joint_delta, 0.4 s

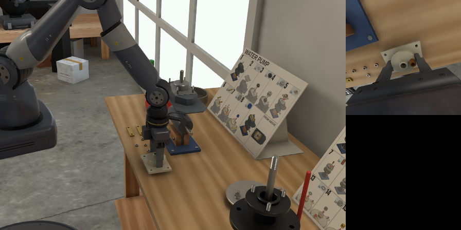R joints 37 53 89 0 38 -25, 421 -274 32, -1 0 -100, -22 -98 0, 61. Torso joints 501. Base. Camera -101 -1210 700, 47 77 -43, 86 -51 4

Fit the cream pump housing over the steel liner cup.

R493392507500602507490 B500500500
